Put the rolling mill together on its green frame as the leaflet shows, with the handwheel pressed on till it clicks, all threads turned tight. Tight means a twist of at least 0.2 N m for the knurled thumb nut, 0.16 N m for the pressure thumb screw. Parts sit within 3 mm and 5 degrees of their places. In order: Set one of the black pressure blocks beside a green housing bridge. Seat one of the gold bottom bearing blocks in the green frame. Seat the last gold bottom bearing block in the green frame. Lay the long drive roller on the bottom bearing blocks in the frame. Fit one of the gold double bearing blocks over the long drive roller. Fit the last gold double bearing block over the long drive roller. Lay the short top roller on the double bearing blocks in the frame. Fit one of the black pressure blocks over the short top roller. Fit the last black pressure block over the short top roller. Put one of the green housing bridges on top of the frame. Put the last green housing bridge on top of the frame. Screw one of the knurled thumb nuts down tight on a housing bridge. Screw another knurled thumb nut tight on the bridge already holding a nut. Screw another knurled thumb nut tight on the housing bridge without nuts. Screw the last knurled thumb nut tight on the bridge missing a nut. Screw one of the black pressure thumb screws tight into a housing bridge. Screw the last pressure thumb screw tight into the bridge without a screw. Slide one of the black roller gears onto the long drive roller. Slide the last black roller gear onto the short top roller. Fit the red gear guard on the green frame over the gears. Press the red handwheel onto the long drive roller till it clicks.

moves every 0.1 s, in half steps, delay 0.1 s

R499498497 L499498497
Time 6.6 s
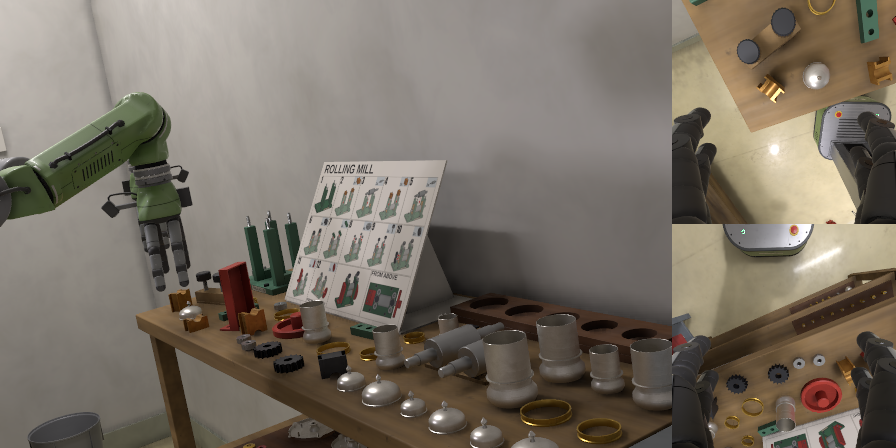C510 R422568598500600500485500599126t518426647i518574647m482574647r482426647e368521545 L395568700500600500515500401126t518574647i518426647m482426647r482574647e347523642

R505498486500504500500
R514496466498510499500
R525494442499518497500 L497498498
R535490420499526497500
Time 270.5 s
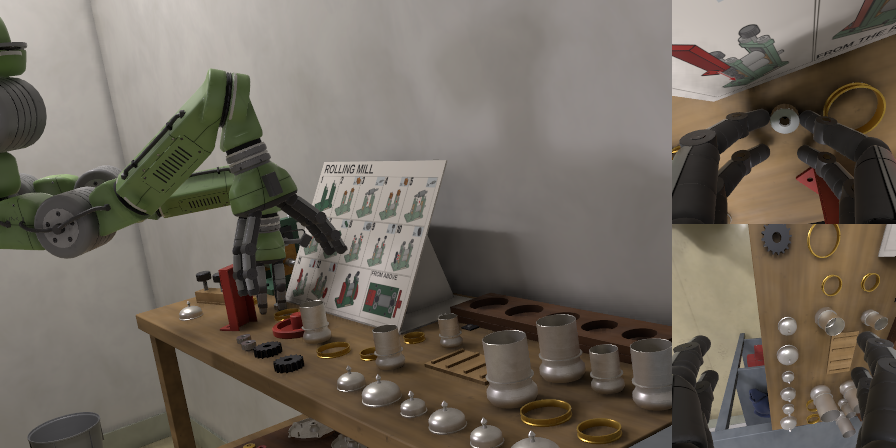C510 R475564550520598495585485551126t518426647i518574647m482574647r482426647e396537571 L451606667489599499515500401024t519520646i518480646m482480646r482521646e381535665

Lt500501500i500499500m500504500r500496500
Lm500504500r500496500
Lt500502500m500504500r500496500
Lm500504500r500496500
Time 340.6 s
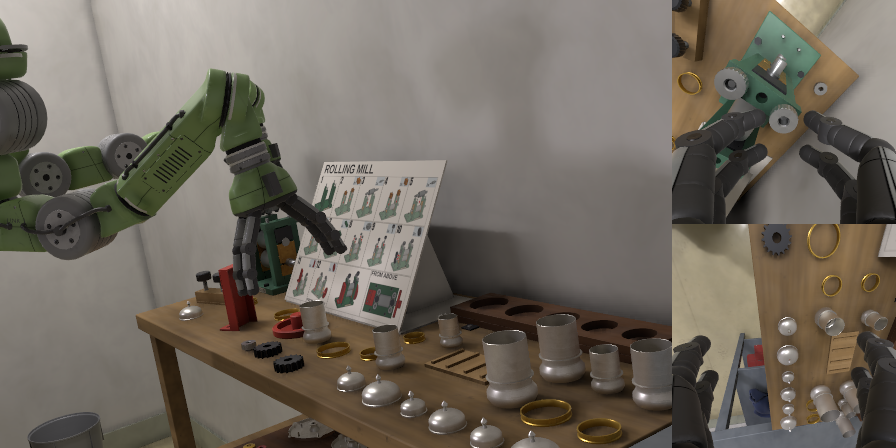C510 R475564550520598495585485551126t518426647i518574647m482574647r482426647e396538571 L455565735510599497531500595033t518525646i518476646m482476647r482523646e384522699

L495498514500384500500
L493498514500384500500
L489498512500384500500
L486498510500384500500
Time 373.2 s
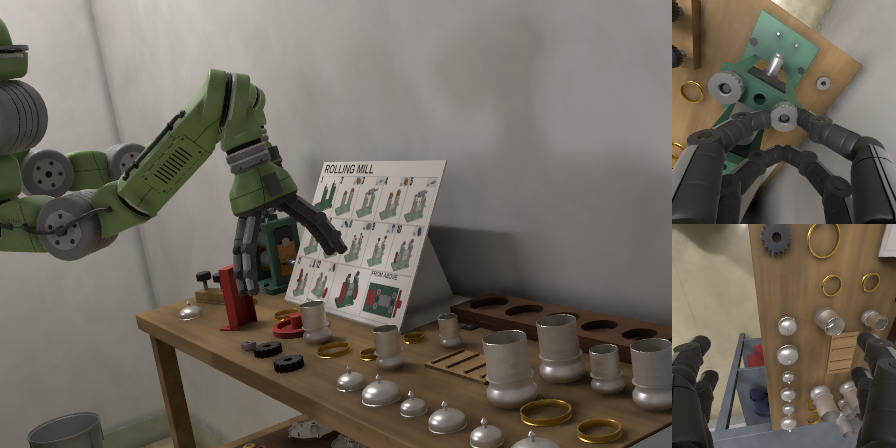C510 R475564550520598495585485551126t518426647i518574647m482574647r482426647e396538570 L455567734509599494551500586017t520516645i518484646m482495645r482504645e386527700

Lt500501500i500499500m500499500
Lt499501499i500499499m500499499r500501499
L494498501t499502499i500499499m500498499r500501499
Lt499506500i500496499m500493500r500506500
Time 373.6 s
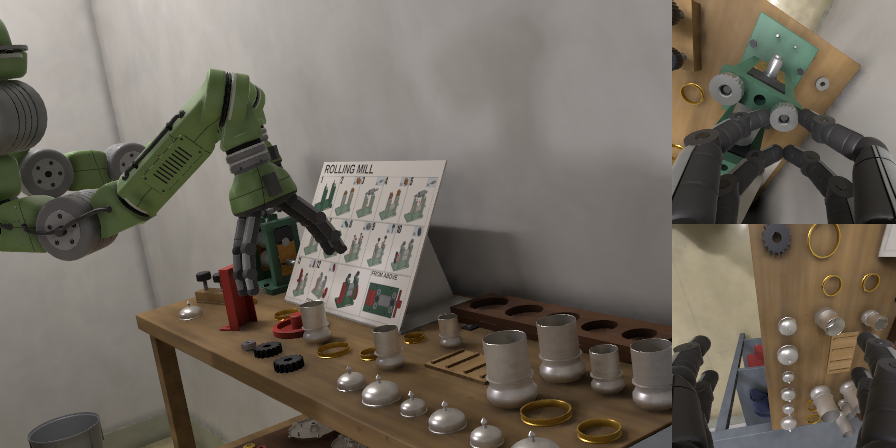C510 R475564550520598495585485551126t518426647i518574647m482574647r482426647e396538570 L455566734509599495552500586022t520519646i518480647m482492646r482507646e386527700

Lt499510501i500491500m500484501r500516501
L497496498t499507501i500492500m500485501r500517501
L498482496500498500500t500502501i500497500
L497468491500494500500m500494500r500507500
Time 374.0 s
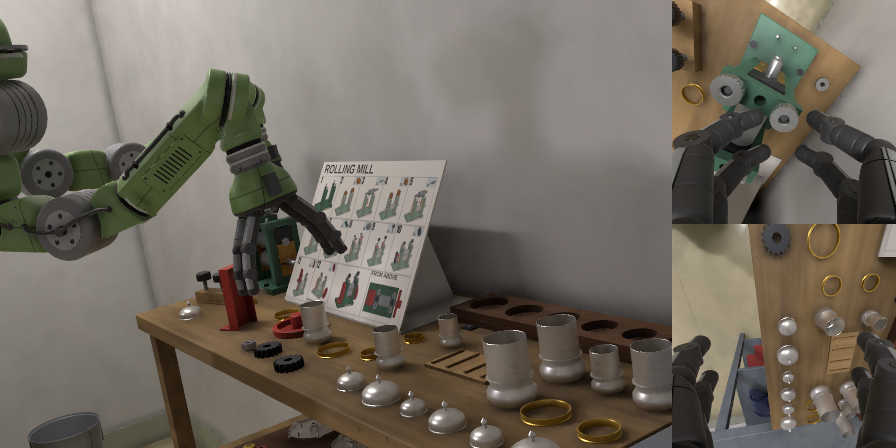C510 R475564550520598495585485551126t518426647i518574647m482574647r482426647e396538571 L455566734509599495552500586039t519527646i518473647m482478646r482521646e386527700

L494466474499482502500t500499500e503494488
Re503504499 L492476451498468503500e498498474
L490486426498452506500
L488494404498440506500
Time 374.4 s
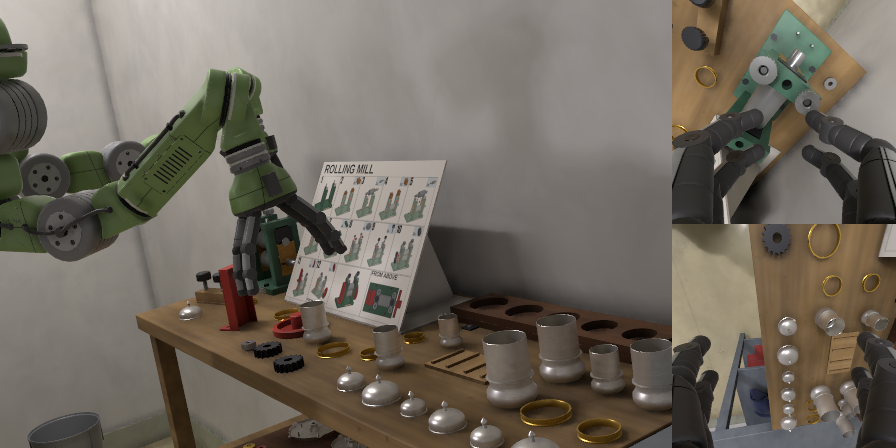C510 R475564550520598494585486551126t518426647i518574647m482574647r482426647e396539570 L454560727508600496536501593037t519526646i518474647m482474646r482526646e385526697

L486502393497432508500
L487498392497428508500
L487498392498428506500
L487500392498428506500
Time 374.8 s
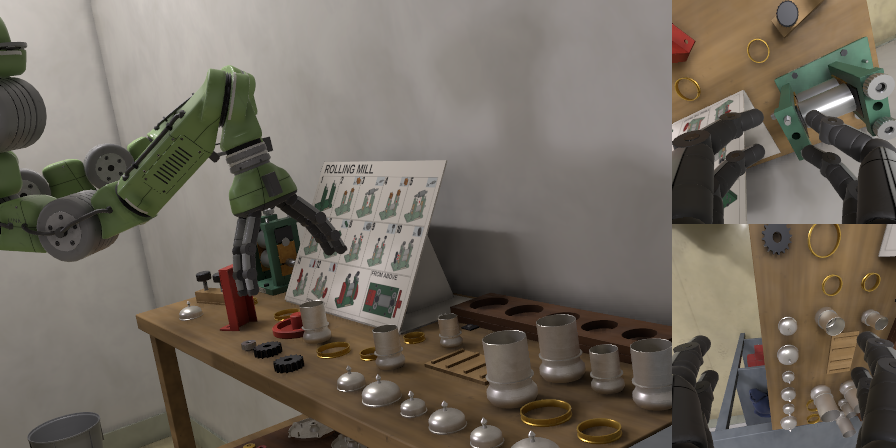C510 R475564549520598494585486551126t518426647i518574647m482574647r482426647e397539570 L452559704506600499486502599037t519526646i518474647m482474646r482526646e381525684

L487500392498428506500
L487500392499430504500
L487500392499430504500
L487500392499428504500
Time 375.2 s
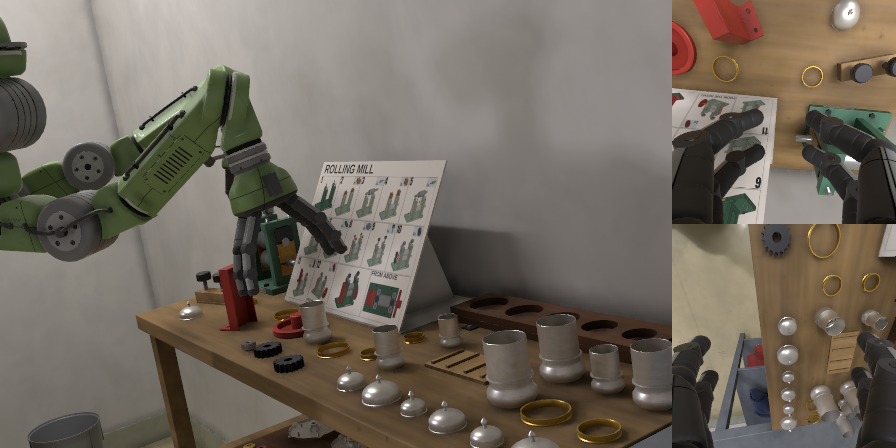C510 R475564550520598494585486551126t518426647i518574647m482574647r482426647e397539570 L449560681503600501438501579037t519526646i518474647m482474646r482526646e375522671

Re502502501 L487500392502428504500e493482454
Re503504499 L487498394503430502500e497492454
Re503504499 L487498394502430501500e502494455
L486498393502428501500e504494455
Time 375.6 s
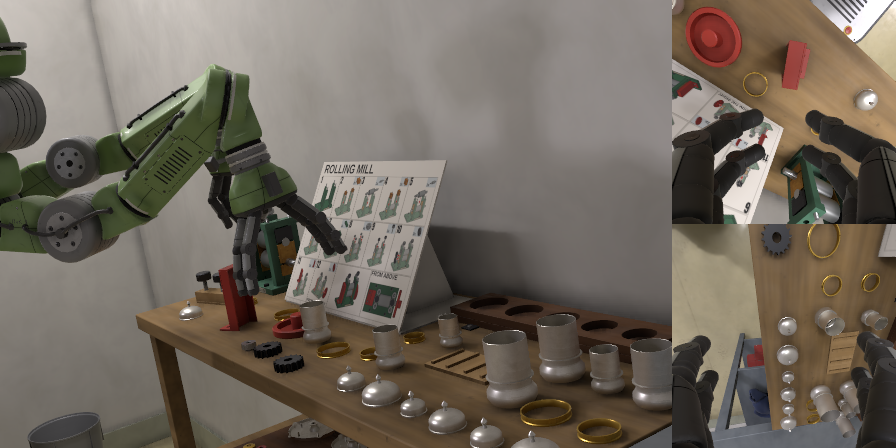C510 R475564550520598495585485551126t518426647i518574647m482574647r482426647e397539570 L447560658499600504407498536037t519526646i518474647m482474646r482526646e373519661

Re503502499 L486500393503428502500e507494454
Re503504499 L487500394504428501500e508490452
L487506394504430498500e509496451
L488514397504432498500e511502452
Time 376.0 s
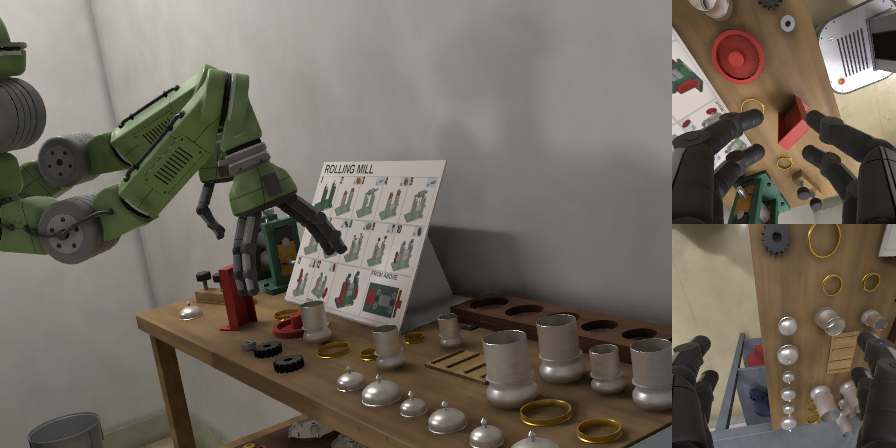C510 R475564550520598494585485551126t518426647i518574647m482574647r482426647e397540570 L444560635496600506401497484037t519526646i518474647m482474646r482526646e374517650

L487532409504438498500e512516455
Re496488499 L489552424504448498500e509528462
L491574446503462499500e505538472
L493586464501476498500
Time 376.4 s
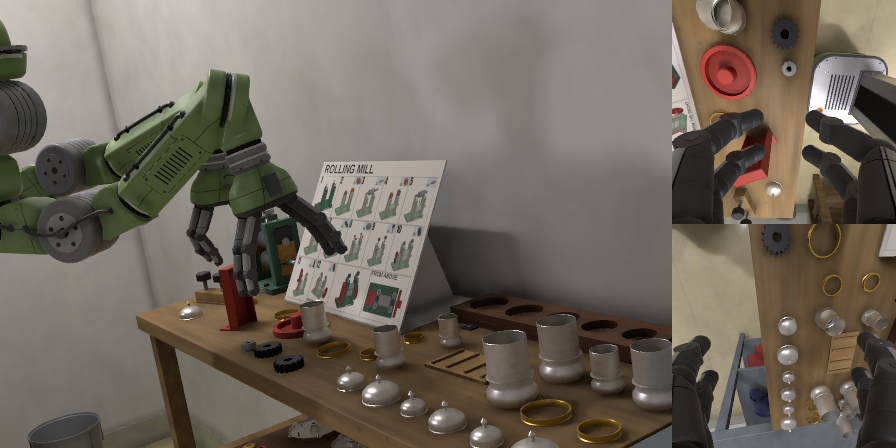C510 R475564549520598495585486551126t518426647i518574647m482574647r482426647e397539570 L442569616493599508417499444037t519526646i518474647m482474646r482526646e376520641

L494598484499488497500
L498596496499496497500
L496584502
L498562503
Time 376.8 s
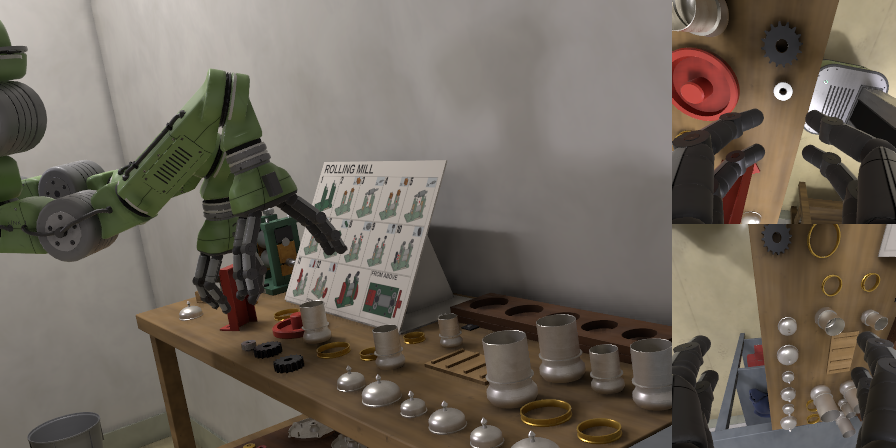C510 R475564550520598495585485551126t518426647i518574647m482574647r482426647e396539571 L442589612493599509422500437037t519526646i518474647m482474646r482526646e376530638

L498534503
hold
hold
hold
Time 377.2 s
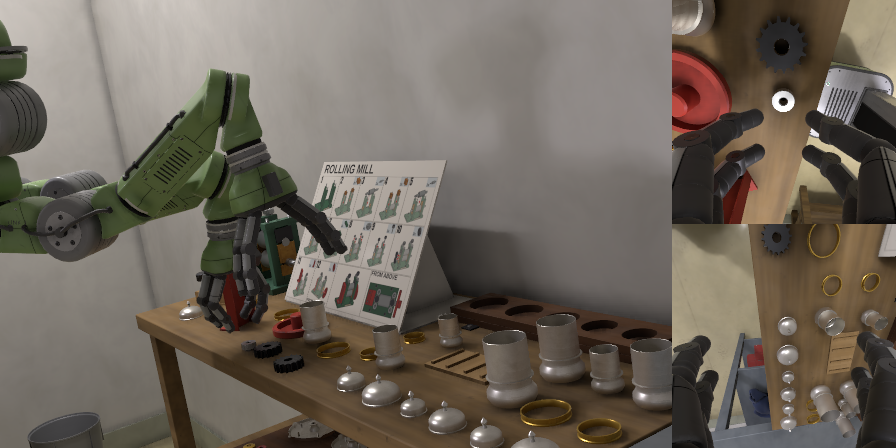C510 R475564550520598495585485551126t518426647i518574647m482574647r482426647e396539571 L442596612493599508422500438037t519526646i518474647m482474646r482526646e375534639

hold
hold
L498500503
hold
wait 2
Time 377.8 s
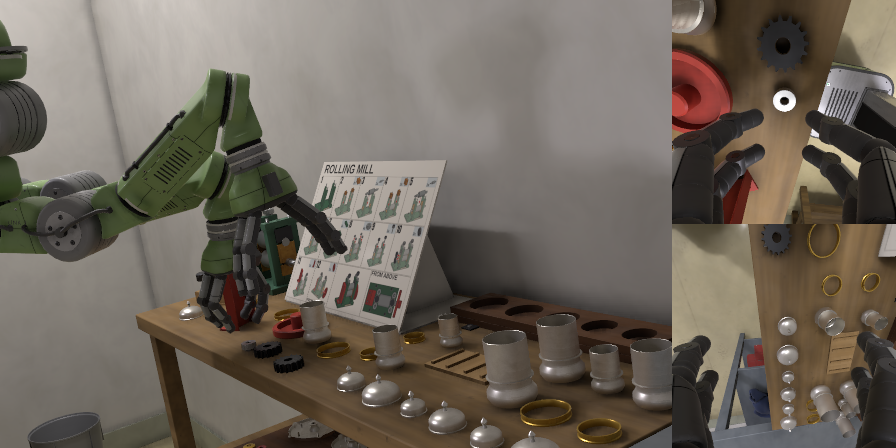C510 R475564550520598495585485551126t518426647i518574647m482574647r482426647e397539571 L442596613494599508422500438037t519526646i518474647m482474646r482526646e375535639

L498514499e504494498
L501530498
L500536500
L497534501
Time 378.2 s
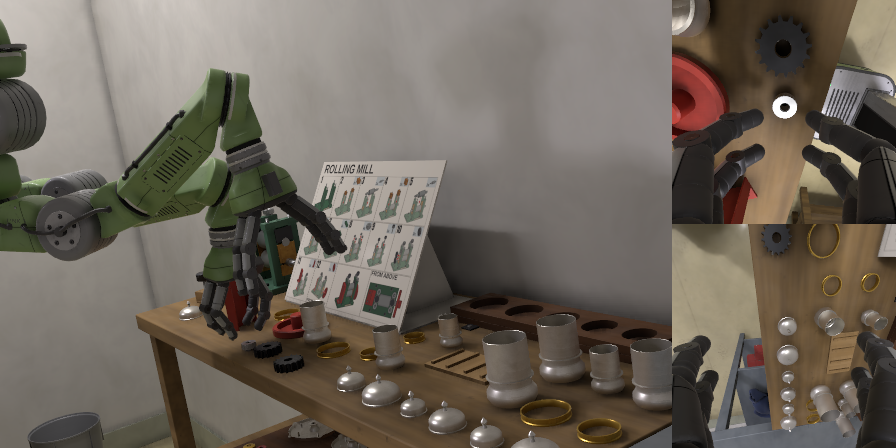C510 R475564550520598495585485551126t518426647i518574647m482574647r482426647e396538571 L442600612493599508422500438037t519526646i518474647m482474646r482526646e376534639

L497526501
L497518501t500498500i500503500m500502500r500498500
L497508501t500495500i500505500m500504500r500495500
Li500505500m500504500
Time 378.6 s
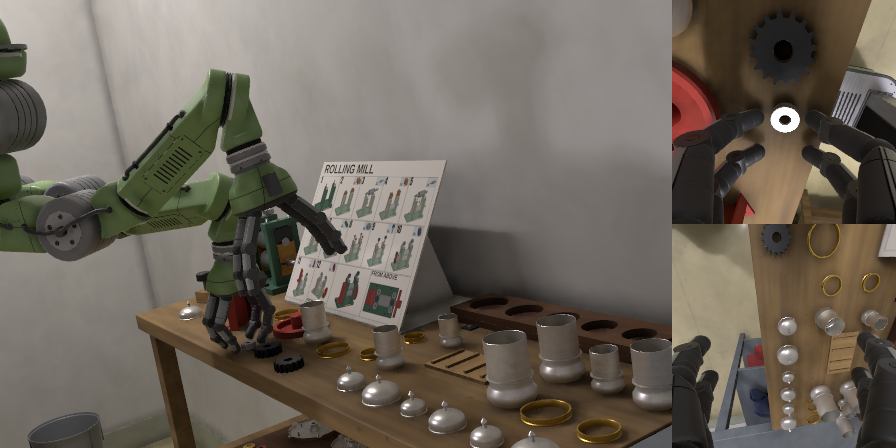C510 R475564550520598495585485551126t518426647i518574647m482574647r482426647e396539571 L442605612493599508422500438034t519525646i518475647m482475646r482525646e376537639

Lt500495500i500505500m500504500r500495500
Lt500496500i500505500m500504500r500495500
Lt500496500i500505500m500504500r500495500
Lt500495500i500505500m500504500r500495500
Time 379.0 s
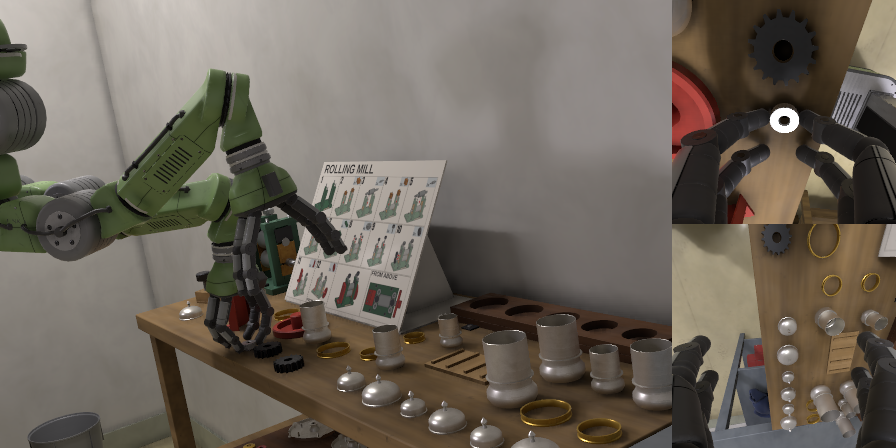C510 R475564550520598495585485551126t518426647i518574647m482574647r482426647e396539571 L442605612494599508422500438023t519519646i518480647m482480646r482519646e376537639

Lt500501500i500501500m500504500r500495500
Lt500501500m500504500r500495500
Lm500504500r500495500
Lm500504500r500495500
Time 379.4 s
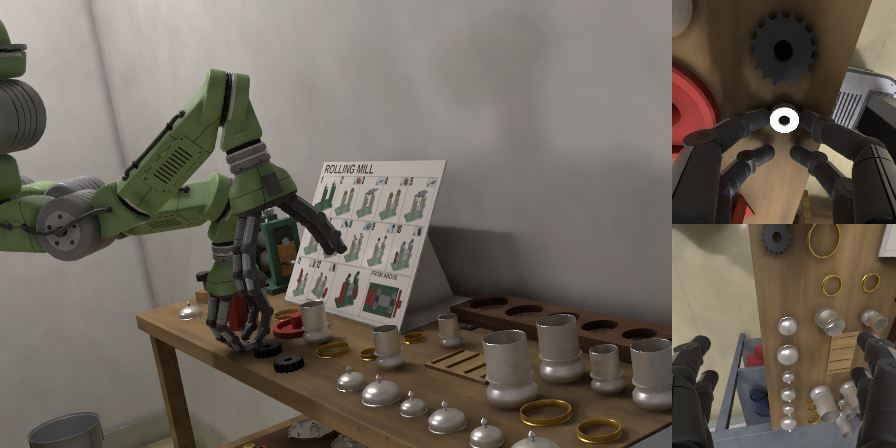C510 R475564550520598495585485551126t518426647i518574647m482574647r482426647e396539571 L442605612494599508422500438023t519519647i518480647m482484646r482513647e376537639

Lm500504500r500495500
Lm500504500r500495500
Lm500504500r500495500
Lm500504500r500496500
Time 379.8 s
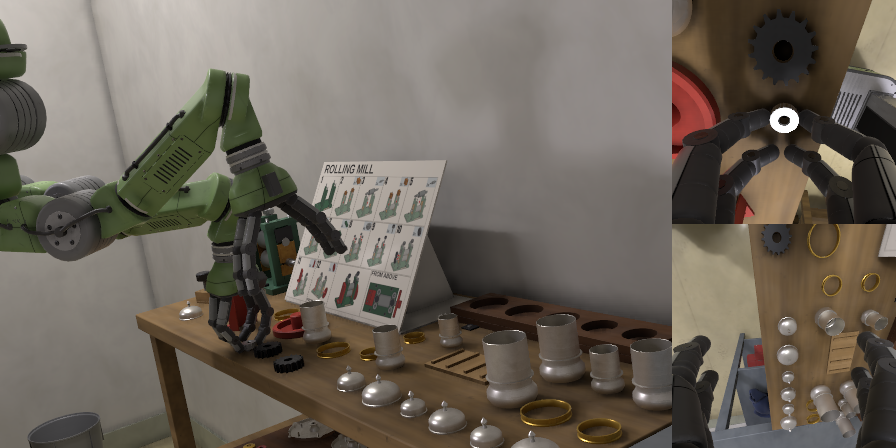C510 R475564550520598495585485551126t518426647i518574647m482574647r482426647e396539571 L442605612494599508422500438023t519519647i518480647m482489646r482507647e376537639

Lm500504500
Lm500505500
Lt500499499m500501499r500498499
Lt500485495i500521492m500519490r500480489
Lt500473487i500538479m500535476r500463474
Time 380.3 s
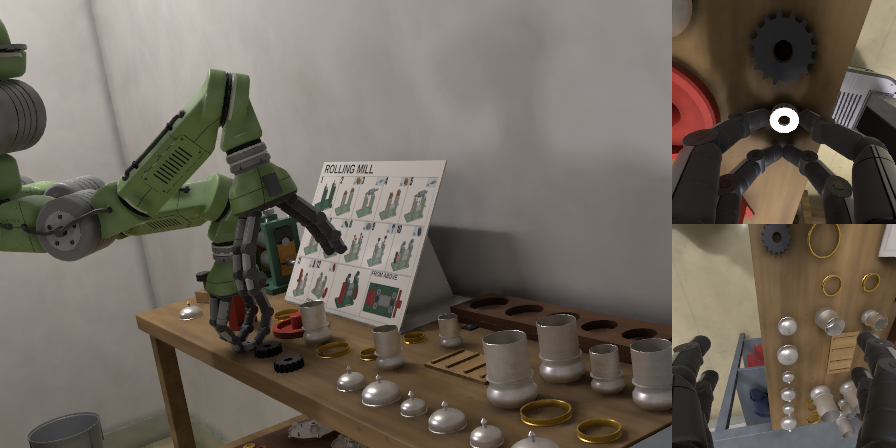C510 R475564550520598495585485551126t518426647i518574647m482574647r482426647e396539571 L442605612494599508422500438023t519519647i518480647m482492647r482506647e376537639

L497500501t500466479i500547467m500544463r500455460
Lt500467480i500546468m500543464r500457462
L499496502t500467480r500457462
L499488502m500543464
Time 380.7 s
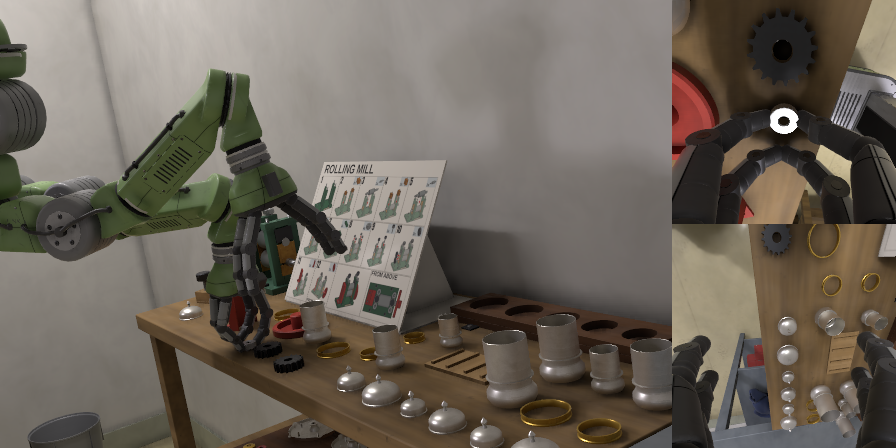C510 R475564550520598495585485551126t518426647i518574647m482574647r482426647e396539571 L442606612494599508422500438016t519516645i518483646m482494645r482503646e376537639

L497478501
L497468501
L497460501
L497458501
